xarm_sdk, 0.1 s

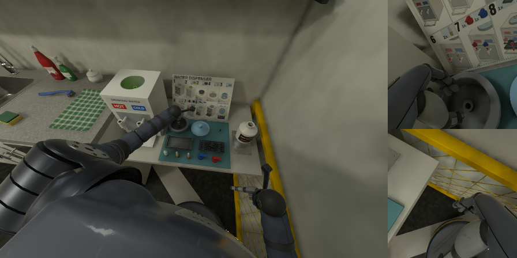R 326 -104 121, 6 58 -81, 36 -77 -53, 96, tips 15 -12 123, 21 106 124, 4 106 125, -13 107 122, -28 104 102. L 563 394 83, 2 -3 -100, -72 -70 0, 33, tips 15 -23 124, 24 -70 125, 7 -71 125, -10 -40 66, -22 -39 60. Base. Head 28 54. Camera 115 34 764, 52 28 -81, 47 -88 0
right.set_servo_cartesian([326.1, -104.3, 120.5, -146.9, -14.7, 15.8])
right.set_gripper_position(850)
right.move_thumb(15.0, -12.0, 123.1)
right.move_index(21.1, 105.6, 124.2)
right.move_middle(4.0, 106.3, 125.3)
right.move_ring(-12.5, 106.7, 121.6)
right.move_little(-28.1, 104.4, 102.2)
left.set_servo_cartesian([562.5, 393.7, 83.1, 179.9, -1.9, -46.0])
left.set_gripper_position(289)
left.move_thumb(14.7, -22.9, 124.1)
left.move_index(24.2, -70.3, 125.1)
left.move_middle(6.8, -70.9, 125.0)
left.move_ring(-10.1, -40.1, 65.9)
left.move_little(-21.6, -38.7, 59.9)
base.move(0.0, 0.0, 0.0)
head.move(28.0, 54.1)

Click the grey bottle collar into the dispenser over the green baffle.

left.set_servo_cartesian([562.6, 393.8, 72.9, 179.9, -1.9, -45.9])
left.set_gripper_position(291)
left.move_thumb(14.9, -23.2, 124.1)
left.move_middle(7.0, -71.6, 124.9)
left.move_ring(-10.1, -40.0, 65.6)
left.move_little(-21.4, -38.6, 59.9)
head.move(27.9, 54.1)
